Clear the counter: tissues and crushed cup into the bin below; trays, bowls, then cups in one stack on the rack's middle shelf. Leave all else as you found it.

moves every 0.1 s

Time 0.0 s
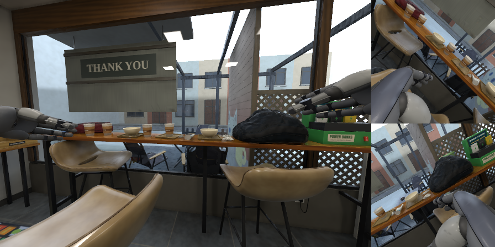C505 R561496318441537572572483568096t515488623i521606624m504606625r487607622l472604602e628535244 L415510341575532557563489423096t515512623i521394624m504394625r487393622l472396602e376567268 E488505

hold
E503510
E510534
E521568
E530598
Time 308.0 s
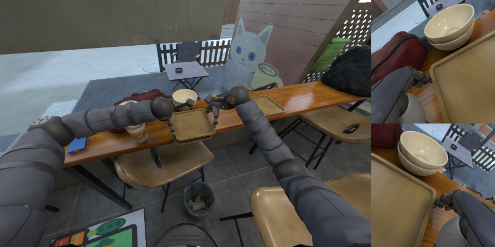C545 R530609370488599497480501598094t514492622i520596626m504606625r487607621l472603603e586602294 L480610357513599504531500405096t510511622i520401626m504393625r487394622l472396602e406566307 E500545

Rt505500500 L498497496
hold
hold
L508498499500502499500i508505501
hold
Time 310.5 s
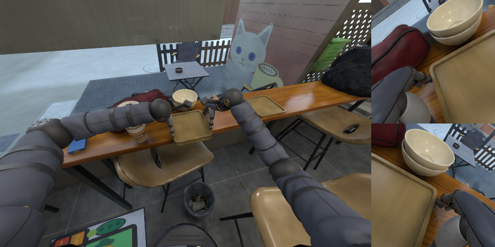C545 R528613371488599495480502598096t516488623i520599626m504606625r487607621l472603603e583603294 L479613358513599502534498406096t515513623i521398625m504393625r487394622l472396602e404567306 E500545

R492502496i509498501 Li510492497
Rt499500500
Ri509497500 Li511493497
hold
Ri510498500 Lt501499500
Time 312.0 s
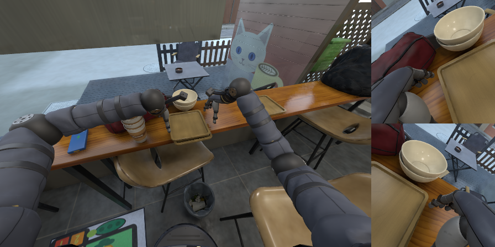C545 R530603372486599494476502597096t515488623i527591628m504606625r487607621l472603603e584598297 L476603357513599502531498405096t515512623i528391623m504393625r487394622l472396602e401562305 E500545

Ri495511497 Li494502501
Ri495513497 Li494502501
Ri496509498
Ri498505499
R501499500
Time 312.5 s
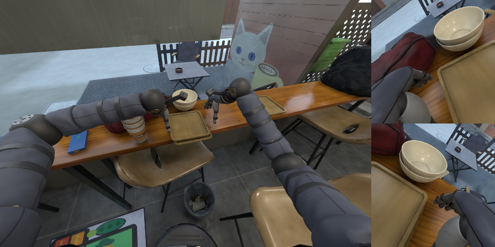C545 R530603372486599494476502597096t515488623i522606624m504606625r487607621l472603603e584598297 L476603357513599502531498405096t515512623i521394624m504393625r487394622l472396602e401562305 E500545

hold
L500500500
hold
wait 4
R519501508501500497500
R537502517502501495500
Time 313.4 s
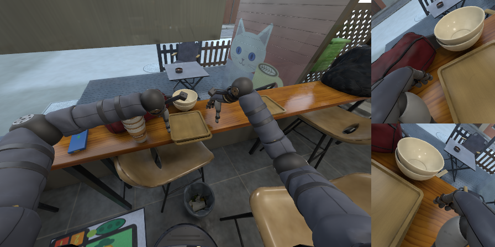C545 R536604374490599495476502597096t515488623i521606624m504606625r487607621l472603603e586597297 L476603357513599502530498405096t515512623i521394624m504393625r487394622l472396602e401562305 E500545

R546501521502501494500
R546502521502500494500
R545501521503500494500
R544501521503501494500
R544501521502501494500
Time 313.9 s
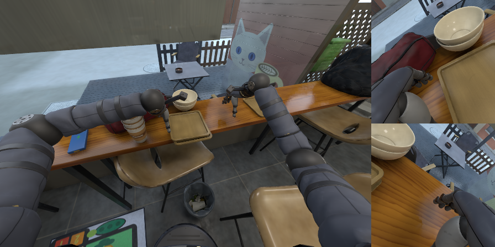C545 R560605386500600499477501597096t515488623i521606624m504606625r487607621l472603603e594592297 L476603357513599502530498405096t515512623i521394624m504393625r487394622l472396602e401562305 E500545

R544502521502500494500
R545502521503500493500
R545502520503501493500
R544501520503501494500
R544502521503501494500
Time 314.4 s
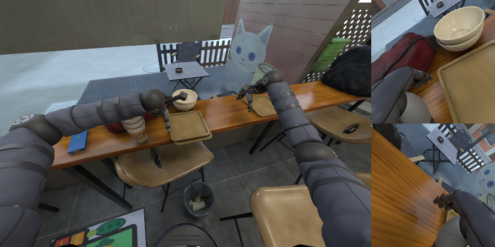C545 R585605398511599503478499598096t515488623i521606624m504606625r487607621l472603603e597585298 L476603357513599502531498405096t515512623i521394624m504393625r487394622l472396602e401562305 E500545

R544502521502500493500
R544502521502500493500
R544502521503500494500
R541502520503501494500
R525500512
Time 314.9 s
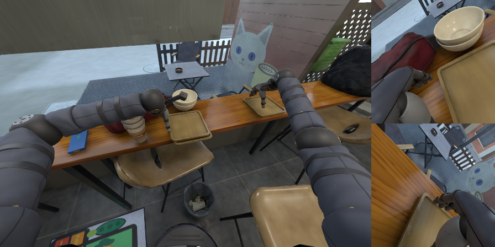C545 R608607408522597507479498598096t515488623i521606624m504606625r487607621l472603603e594574304 L476603357513599502531498405096t515512623i521394624m504393625r487394622l472396602e400562305 E500545

hold
R500499501
hold
hold
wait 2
R499500499
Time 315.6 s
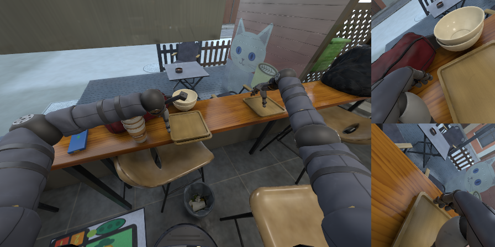C545 R609607409523597507479498598096t515488623i521606624m504606625r487607621l472603603e594572305 L476603357513599502530498405096t515512623i521394624m504393625r487394622l472396602e400562305 E500545

hold
hold
hold
hold
hold
hold
R499499500
hold
hold
R500500500
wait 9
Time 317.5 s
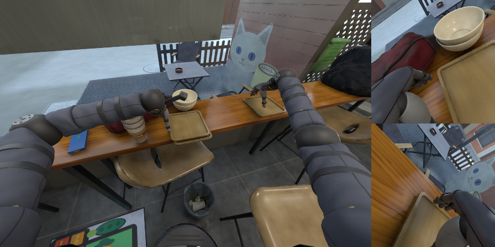C545 R608606409523597507479498598096t515488623i521606624m504606625r487607621l472603603e594572305 L476603357513599502531498405096t515512623i521394624m504393625r487394622l472396602e401562305 E500545

R501512499
R501524497500499500500
R500527495
R499521494
R496513491
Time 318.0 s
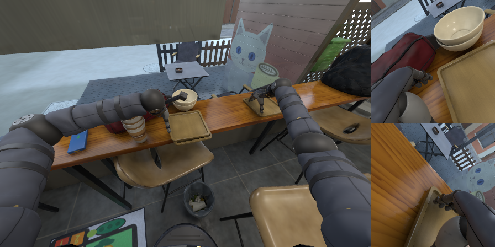C545 R608617407523597507478498598096t515488623i521606624m504606625r487607621l472603603e595578302 L476603357513599502530498405096t515512623i521394624m504393625r487394622l472396602e400562305 E500545

R491505488
R483500487500501499500
R477500487500502499500
R472500488500502500500t501499500e505512491
R471500489500502500500e504509493
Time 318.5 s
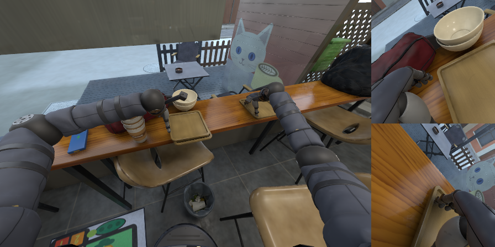C545 R597617400524597507480497598096t514488623i521606624m504606625r487607621l472603603e598587296 L476603357513599502530498405096t515512623i521394624m504393625r487394622l472396602e400562305 E500545

R472500489500502500500t502499500
R473500488499503501500
R473500488i500499500
R472500489500502500500t502500500
R472500489500502500500t502500500
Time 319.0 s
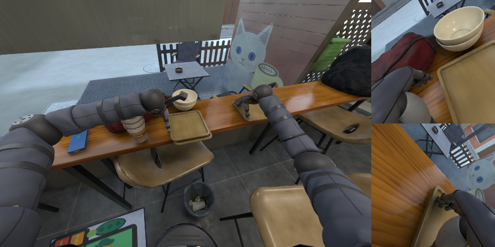C545 R583618394524597506485497599096t515488623i521605624m504606625r487607621l472603603e598591294 L476603357513599502531498405096t515512623i521394624m504393625r487394622l472396602e400562305 E500545

R472500488500502500500
R473500488500502500500i501500500
R473500489499502500500
R472500489499502500500
R472500489500503500500t502500499
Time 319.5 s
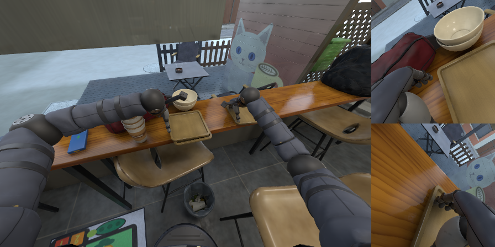C545 R568617388524597505489498599096t515488623i521605624m504606625r487607621l472603603e595595293 L476603357513599502531498405096t515512623i521394624m504393625r487394622l472396602e400562305 E500545

R472500489
R473500488500502500500i501499500
R474500488500502500500t504501500i501498500
R475500489500502500500t504503501i500496501
R480500491t503504501i500496501
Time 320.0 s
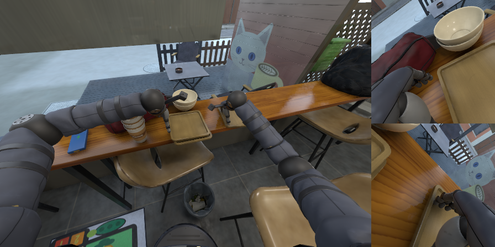C545 R554617382524597505492497600096t518491623i521603624m504606625r487607621l472603603e589599294 L476603357513599502530498405096t515512623i521394624m504393625r487394622l472396602e400562305 E500545

R484500493t500503501i500495502
R488500494i500496502
R489500494t499500501i500496502
R492501496t499500500i500499500
Ri500500499
